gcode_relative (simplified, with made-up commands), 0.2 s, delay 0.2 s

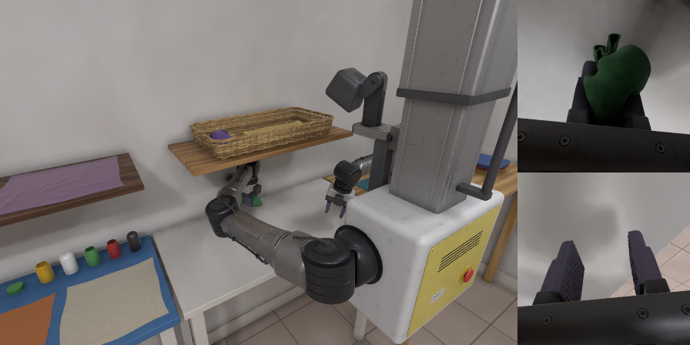R 383 -142 71, 17 8 -98, -80 -57 -19, 46. L 657 85 54, 6 0 -100, 40 -92 2, 17. Base. Camera -268 561 664, 79 -45 -41, -51 -86 -4

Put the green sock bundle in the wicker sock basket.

T2 G91 G1 X-28.2 Y0.3 Z6.4 A0.2 B-2.5 C-2.3 S11.6
